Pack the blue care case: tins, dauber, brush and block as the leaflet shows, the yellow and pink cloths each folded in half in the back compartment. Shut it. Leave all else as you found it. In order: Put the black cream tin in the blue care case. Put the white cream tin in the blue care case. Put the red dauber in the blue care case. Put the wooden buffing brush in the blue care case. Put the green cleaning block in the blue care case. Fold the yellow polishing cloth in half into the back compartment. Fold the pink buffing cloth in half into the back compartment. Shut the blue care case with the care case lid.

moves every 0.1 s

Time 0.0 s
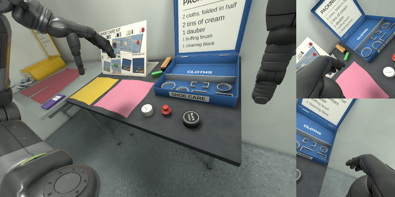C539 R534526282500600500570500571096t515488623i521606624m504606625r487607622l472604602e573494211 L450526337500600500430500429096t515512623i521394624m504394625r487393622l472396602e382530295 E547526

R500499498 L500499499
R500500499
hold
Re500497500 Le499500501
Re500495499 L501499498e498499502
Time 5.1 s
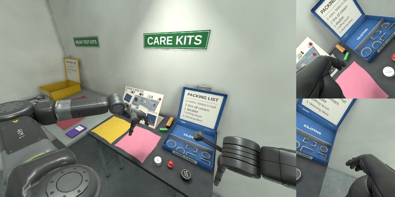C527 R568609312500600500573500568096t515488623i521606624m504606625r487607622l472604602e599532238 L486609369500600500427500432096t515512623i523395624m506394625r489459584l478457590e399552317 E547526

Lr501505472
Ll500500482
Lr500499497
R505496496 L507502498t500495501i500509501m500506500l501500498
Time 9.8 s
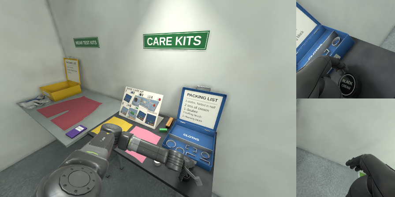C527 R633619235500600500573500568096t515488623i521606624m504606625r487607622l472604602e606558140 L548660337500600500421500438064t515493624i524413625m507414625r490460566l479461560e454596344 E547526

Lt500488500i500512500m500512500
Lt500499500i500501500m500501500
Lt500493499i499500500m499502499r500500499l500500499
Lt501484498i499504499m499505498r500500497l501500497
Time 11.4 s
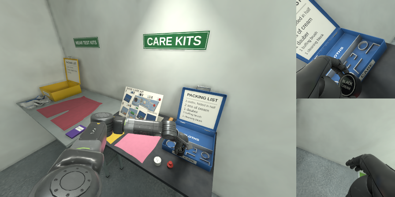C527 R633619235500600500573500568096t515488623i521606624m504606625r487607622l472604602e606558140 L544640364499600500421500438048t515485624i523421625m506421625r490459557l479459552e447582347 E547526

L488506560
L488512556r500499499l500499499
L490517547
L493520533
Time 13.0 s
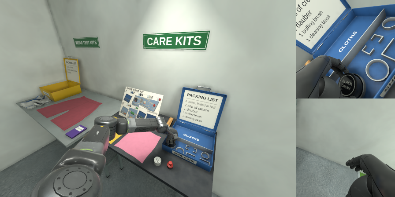C527 R633619235500600500573500568096t515488623i521606624m504606625r487607622l472604602e606558140 L539658390500600500421500438048t515485624i523422625m506421626r490457556l478458551e450587346 E547526

L499506499
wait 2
L500499500
hold
Lt500489499i500505500m500505499
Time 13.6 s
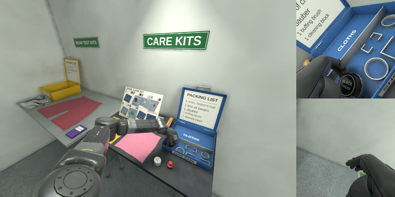C527 R633619235500600500573500568096t515488623i521606624m504606625r487607622l472604602e606558140 L539659390500600500421500438048t514485624i523422625m506421626r490457556l478458551e450588346 E547526

Lt501500500i500501500m500501500
Lt500501500i500499500m500499500
Lt500501500i500498500m500498500
Lt500501500i500497500m500498500
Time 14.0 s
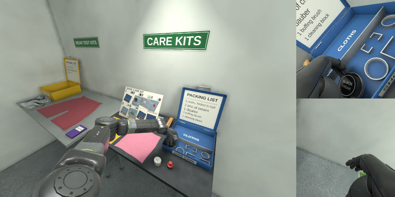C527 R633619235500600500573500568096t515488623i521606624m504606625r487607622l472604602e606558140 L539659390500600500421500438053t514487625i524419625m506419626r490457556l478458551e450588346 E547526

Lt500502500i500497500m500497500
Lt500505500i500496500m500496500r500502503l501502502
Lt500504500r500503504l500501502
Lr500502506l501502506
Ll500500504
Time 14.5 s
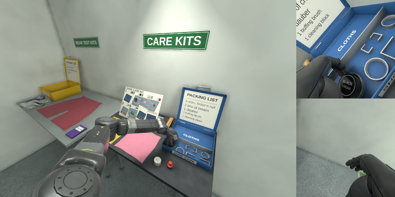C527 R633619235500600500573500568096t515488623i521606624m504606625r487607622l472604602e606558140 L539659390500600500421500438061t514491625i524415625m506415626r490460560l478460554e450588346 E547526

L499493500t501500500l500501502e499494502
L499482500r500500502l500500502
L500473500r500500502
L500471499r500500502
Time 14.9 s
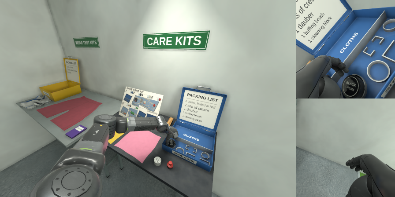C527 R633619235500600500573500568096t515488623i521606624m504606625r487607622l472604602e606558140 L539653390500600500422500438061t515491625i524415625m506415626r490460564l478460557e449585347 E547526

L499477499r500500502l500500502
Lr500500502
L499496500
Ll501501501
hold
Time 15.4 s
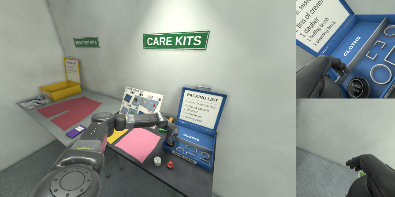C527 R633619235500600500573500568096t515488623i521606624m504606625r487607622l472604602e606558140 L539648390500600500421500438061t515491625i524415625m506415626r490460566l479461560e448583347 E547526

L499498499t500498500i500503500m500503500
L491491493i500502500m500502499
L482484485t500491500i500505500m500505499r500500498l500499498
L471479473t500500499i500501500m500501500r499500500l500499500
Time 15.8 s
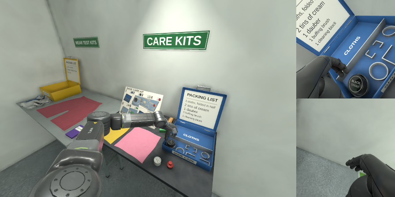C527 R633619235500600500573500568096t515488623i521606624m504606625r487607622l472604602e606558140 L534644386500600501421500438053t515487625i524419625m506419625r490460565l479461559e444581347 E547526

L464479462t500493500i500504500m500504500r500500499l500500499
L461485455t500502500i500499500m500499500r500500501l500500501
L461493451
L465506451i500499500
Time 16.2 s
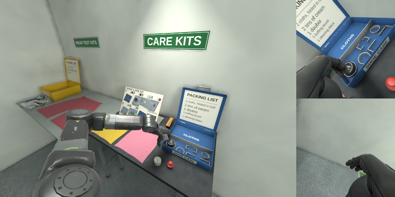C527 R633619235500600500573500568096t515488623i521606624m504606625r487607622l472604602e606558140 L520639370500600501422501438053t515487624i524419625m506419625r490460566l479461560e427574342 E547526

L469516455
L479523467
L487523479
L495515491
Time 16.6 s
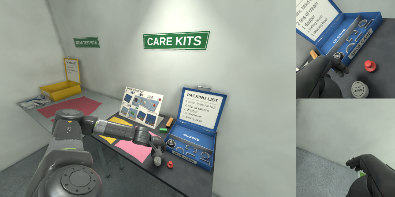C527 R633619235500600500573500568096t515488623i521606624m504606625r487607622l472604602e606558140 L512647358500600501422500438054t515488624i524419625m506418625r490460566l479461560e419572338 E547526

hold
L500501500
hold
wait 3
L501500501
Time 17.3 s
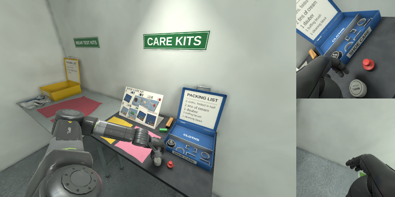C527 R633619235500600500573500568096t515488623i521606624m504606625r487607622l472604602e606558140 L512648358500600500421500438054t515488624i524419625m506418625r490460566l479461560e419572338 E547526

hold
hold
hold
L500508500
L501517500
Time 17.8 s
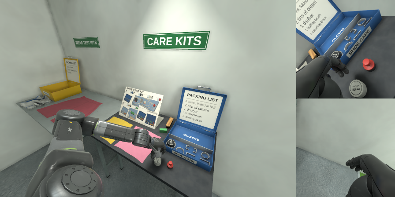C527 R633619235500600500573500568096t515488623i521606624m504606625r487607622l472604602e606558140 L512650358500600500421500438054t515488624i524419625m506418625r490460566l479461560e420573338 E547526

L501524500
L500523501
L500520500
L500515500e506503503
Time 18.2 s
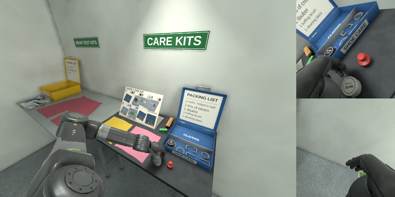C527 R633619235500600500573500568096t515488623i521606624m504606625r487607622l472604602e606558140 L512659358500600500421500438054t515488624i524419625m506418625r490460566l479461560e422577338 E547526

L500508500e502500502
hold
hold
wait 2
Lt500494500i500506500m500505500
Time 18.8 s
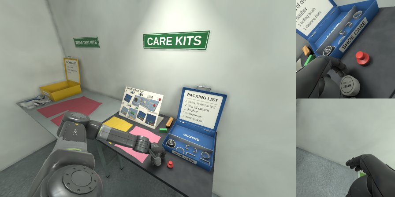C527 R633618235500600500573500568096t515488623i521606624m504606625r487607622l472604602e606558140 L512660358500600500421500438054t515488624i524419625m506418625r490460566l479461560e423576339 E547526

Lt500488500i500511500m500511500
Lt500488500i500512500m500512500
Lt500499500i500501500m500501500
Lt501495498i499502499m500499499r500500499l500500499
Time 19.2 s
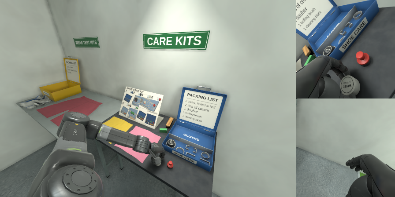C527 R633618235500600500573500568096t515488623i521606624m504606625r487607622l472604602e606558140 L512660358500600500421500438039t515481625i524427626m506427625r490460566l479461560e422576339 E547526

Lt501487497i499505498m500502498r500500497l500500497
Lt502481496i499509498m500507498l501500497
Li499510498r500500497
L501494500t502482496i499512498m500509498r500500497l501499498
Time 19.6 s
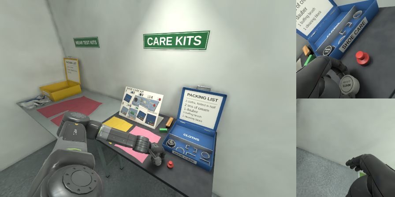C527 R633618235500600500573500568096t515488623i521606624m504606625r487607622l472604602e606558140 L512660358500600500421500438037t515478624i524426625m506426624r490460563l479461557e422576339 E547526

L501483500m500509498l501500498
L503470503500502500500m500509498r500500497l500500498
L506459507500504500500r500500497l500500498
L515456515500508500500
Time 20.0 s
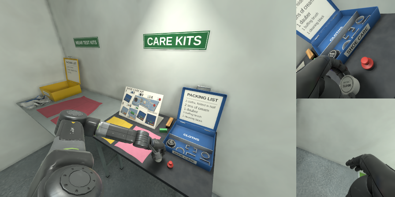C527 R633618235500600500573500568096t515488623i521606624m504606625r487607622l472604602e606558140 L513650359500600501420500440036t515478624i524427625m506427625r490460560l479460554e421573339 E547526

L528460522500513500500t502481496r500499497l500499498
L541469526500517500500
L550477526499519500500
L554489523500519500500r500499499l500499498
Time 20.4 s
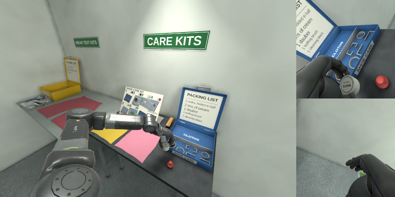C527 R633618235500600500573500568096t515488623i521606624m504606625r487607622l472604602e606558140 L527638368500600500410500457036t515479624i524427625m506427625r490459557l478459552e430574343 E547526

L556499521500519500500
L551511516500519500500e554515513
L544522512500519500500r499499499e550515508
L531528507501517499500
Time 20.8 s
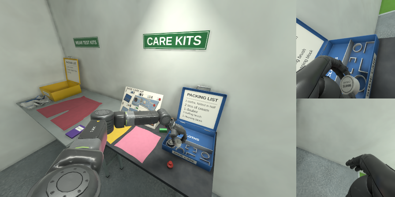C527 R633618235500600500573500568096t515488623i521606624m504606625r487607622l472604602e606558140 L547641374499600499402499481036t515479624i524427625m506427625r490458556l478458551e450580348 E547526

L517527503501514499500
L505519501501509499500
L500510500
hold
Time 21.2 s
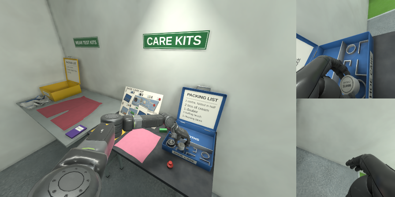C527 R633618235500600500573500568096t515488623i521606624m504606625r487607622l472604602e606558140 L551649375500600500400500495036t515479624i524427625m506427625r490458556l478458551e457585348 E547526

hold
hold
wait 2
L498498499
hold
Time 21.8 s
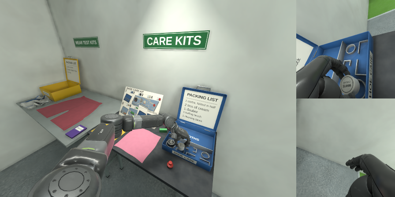C527 R633618235500600500573500568096t515488623i521606624m504606625r487607622l472604602e606558140 L551649375500600500400500495036t515479624i524427625m506427625r490458556l478458551e457585348 E547526

hold
hold
L499507500
L498515500
L498519500
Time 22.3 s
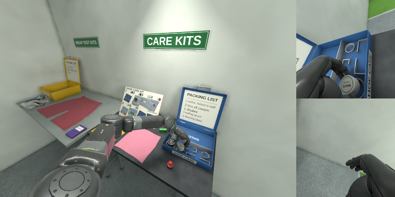C527 R633618235500600500573500568096t515488623i521606624m504606625r487607622l472604602e606558140 L551652375500600500400500495036t515479624i524427625m506427625r490458556l478458551e457586348 E547526

L499516500
L499513500
L499511500
hold
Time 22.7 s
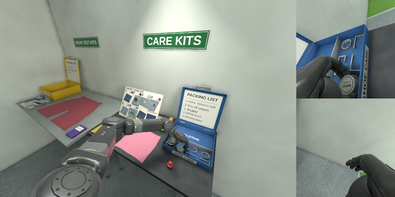C527 R633618235500600500573500568096t515488623i521606624m504606625r487607622l472604602e606558140 L551658375500600500400500495036t515479624i524427625m506427625r490458556l478458551e458589347 E547526

hold
L500499499
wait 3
Lt502486497i499509498m500506498r500499500
Lt501495499i500503499m500502499r500499500
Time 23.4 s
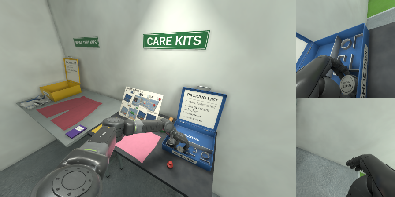C527 R633618235500600500573500568096t515488623i521606624m504606625r487607622l472604602e606558140 L551659375500600500400500495037t515479624i524427625m506427625r490457556l478458551e458589347 E547526

Lt500501500i500499500m500499500r500501500
Lt500501500i500498500r500501500
Lt500501500i500498500m500498500
Lt500502500i500498500m500497500
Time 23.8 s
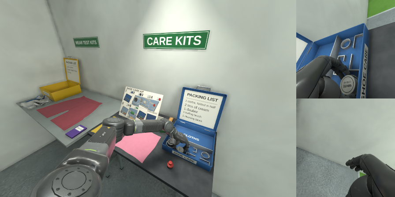C527 R633618235500600500573500568096t515488623i521606624m504606625r487607622l472604602e606558140 L551659375500600500400500495041t515481624i524425625m506425625r490458556l478458551e458589347 E547526

Lt500505500i500496500m500495500r500500501l500501501
Lm500497500r500502503l501503503
Lt500503500i499498500r500501506l500501504
Lr500501504l500501503
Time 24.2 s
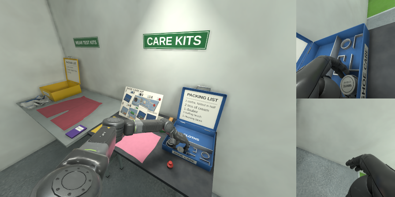C527 R633618235500600500573500568096t515488623i521606624m504606625r487607622l472604602e606558140 L551658375500600500400500495049t515485624i524422625m506422625r490460560l478460554e458589347 E547526

L499497500r500500503l501500506
L499488500r500500502
L499478500r500500502
L500471500r500500502
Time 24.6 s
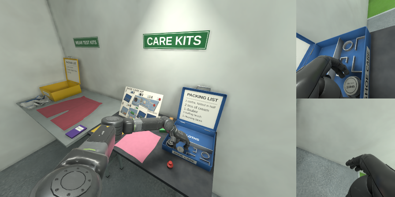C527 R633618235500600500573500568096t515488623i521606624m504606625r487607622l472604602e606558140 L551653375500600500400500495049t515485624i523421625m506422625r490460563l479461559e457588347 E547526

L500472500r500500502l500500501
L499482500r500500502
Lr500500502
hold
L500499500
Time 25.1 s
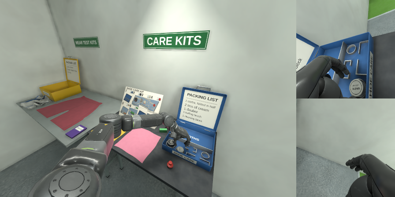C527 R633618235500600500573500568096t515488623i521606624m504606625r487607622l472604602e606558140 L551648375500600500400500495049t515485624i523422625m506422625r490460566l479461560e456585348 E547526

hold
hold
L493491494501496499500t500497500i500502500m500502500
L486484486501493497500t500495500i500505500m500504500e474486500
L475478476501489495500t500495500
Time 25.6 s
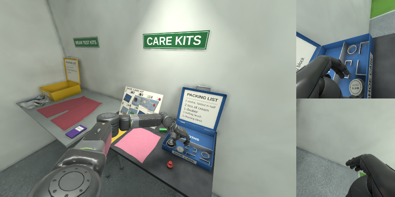C527 R632619235500600500573500568096t515488623i521606624m504606625r487607622l472604602e606558140 L548645373502600501401502490045t515483624i523423625m506423625r490460566l479461560e451583348 E547526

L469478468501486495500t500495500i500504500m500504500
L463483461501484494500t500496500i500504500m500504500
L463491459501484494500t500496500i500504500
L467504461501484494500t500501500i500499500m500499500
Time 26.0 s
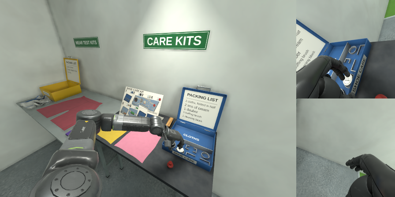C527 R633618235500600500573500568096t515488623i521606624m504606625r487607622l472604602e606558140 L536639360509600504405509471034t515478624i523429625m506428625r490460566l479461560e433577344 E547526

L474513467501484494500t500495499i500502500m500502500r500500499l500500499
L483518478501487494500t500498500m500501501r500500501l500501500
L492516489501491496500t500496499i500502500m500501500r500500499l500500499
L498511496500495498500t501489498i500505499m500505499r500500498l500500498
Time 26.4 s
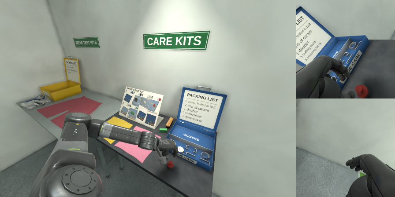C527 R633618235500600500573500568096t515488623i521606624m504606625r487607622l472604602e606558140 L529644351515599508412517455030t515475624i523430625m506429625r490460566l479461559e425578340 E547526

L500505499t500499500i500501500m500501500r500499500l501500500
Lt500495499i500503499m500503499r500500499l501500499
Lt499506502i500498501m500499501r500500502l500500501
Ll500500501
Lt500505501r500500501
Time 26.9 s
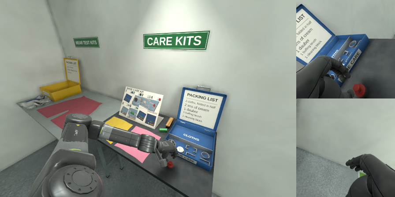C527 R633618235500600500573500568096t515488623i521606624m504606625r487607622l472604602e606558140 L528646350515599508413517454027t515474624i524431625m506431625r490460566l479461559e425578340 E547526

Lt500502500
L501500501
hold
L501500501
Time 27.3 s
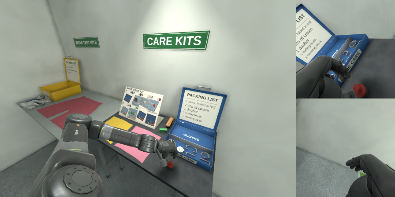C527 R633618235500600500573500568096t515488623i521606624m504606625r487607622l472604602e606558140 L529646351515599508413517454030t515475624i524431626m506431625r490460566l479461560e425579340 E547526

hold
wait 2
L501509500
L502518501
L503524501
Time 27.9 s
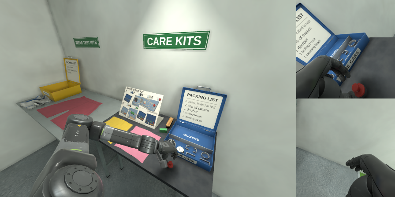C527 R633618235500600500573500568096t515488623i521606624m504606625r487607622l472604602e606558140 L529649351515599508413517454030t515475624i524431626m506431625r490460566l479461560e426580340 E547526

L504523502
L503520502
L503515501
L501508501
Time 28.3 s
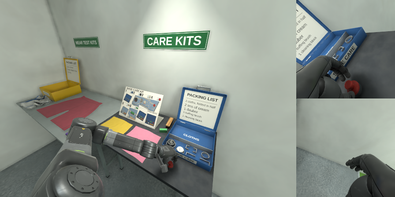C527 R633618235500600500573500568096t515488623i521606624m504606625r487607622l472604602e606558140 L530657352515599508413517454030t515476624i524431626m506431625r490460566l479461560e428585340 E547526

hold
hold
L500499500
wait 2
Lt500497500i500504500m500503500
Lt500491500i500509500m500509500
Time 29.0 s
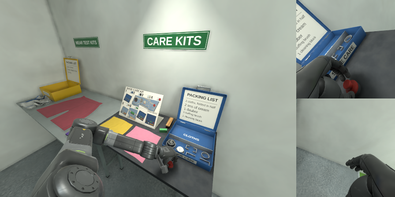C527 R633618235500600500573500568096t515488623i521606624m504606625r487607622l472604602e606558140 L530658352515599508413517454029t515475624i524432626m506431625r490460566l479461560e429585340 E547526

Lt500495500i500505500m500504500
Lt500493499i500504499m500503499r500500499l500500499
Lt500499500i500503500m500503500r499500500l501500500
Lt500496500i500505500m500505500r500500501l500500501
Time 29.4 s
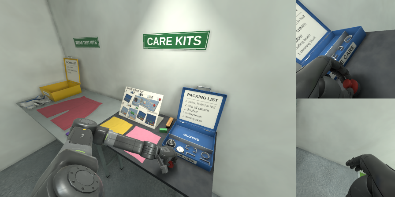C527 R633618235500600500573500568096t515488623i521606624m504606625r487607622l472604602e606558140 L530658352515599508413517454015t515468624i524438625m506437625r490460566l479461559e429585340 E547526

Lt500502500i500499500r500500501l500500501
Lt500496499i500502499m500501499
Lt501488496i499505498m500503498r500500497l500500498
Lt502485495i499508497m500504497l501500497
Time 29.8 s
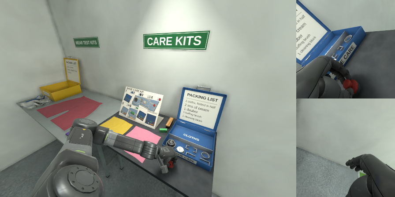C527 R633618235500600500573500568096t515488623i521606624m504606625r487607622l472604602e606558140 L530658352515599508413517454012t515467624i524440625m506440625r490460566l479461560e429585340 E547526

L500498500t501487496i499507498m500505498r500500497
L499488499i499507498r500500497l501499497
L498476499500499500500m500505498r500500497
L502463500501497500500r500500497l500500498
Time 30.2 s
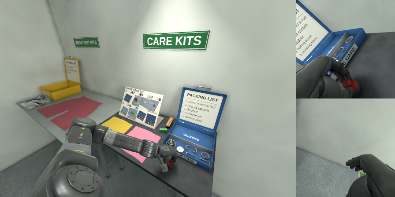C527 R633618235500600500573500568096t515488623i521606624m504606625r487607622l472604602e606558140 L530654351515599508413517454011t515466624i524440625m506440625r490460562l479460556e427583340 E547526

L510456503500494500500r500500497l500500498
L528459507500489500500e523500511
L544468511500485500500r500499497l500499498
L556479513500484500500t502487496i498507498m500506498l500499498
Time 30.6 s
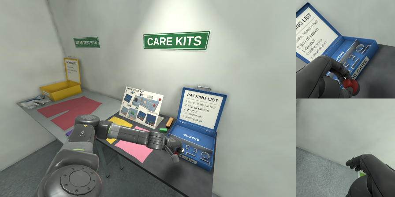C527 R633618235500600500573500568096t515488623i521606624m504606625r487607622l472604602e607558140 L539639354514598510420517443011t515466624i524440625m506440625r490460559l479460554e435583344 E547526

L560485514500483500500r500499498l500499498
L561492514500483500500t502486496i498508498r500499498
L561497514501483500500t502484495i498509497m499507497l500499499e574517501
R499499500 L561503514501483500500t502482494i498510496r499499499
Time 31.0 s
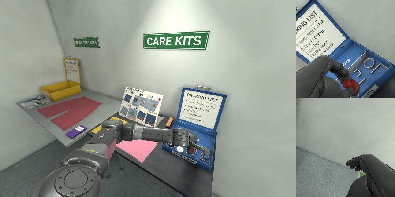C527 R633619235500600500573500568096t515488623i521606624m504606625r487607622l472604602e606558140 L562636359511599512434517426011t515466624i523440626m506440625r490458556l478459552e461592346 E547526

L560508514501482500500r499498499
L555516513500482500500
L550522513501482499500
L536524511501485499500
